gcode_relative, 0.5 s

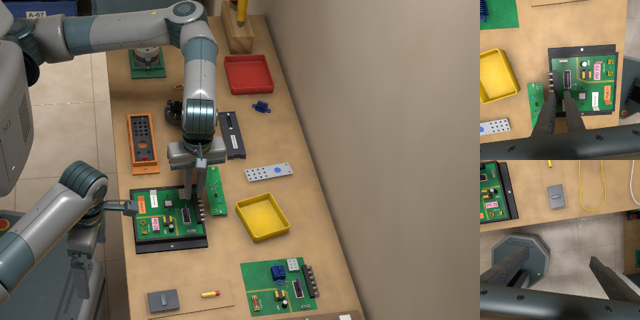R 394 -344 951, 0 0 -100, 0 -100 0, 128. L 565 -42 867, 0 0 -100, -93 -37 0, 18. Camera 670 -1150 2207, 0 68 -73, 99 11 10

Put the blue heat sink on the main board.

T1 G91 G1 X0.0 Y0.5 Z0.1
T2 G91 G1 X38.3 Y116.1 Z1.2 A-0.2 B-0.1 C14.6 S47.6
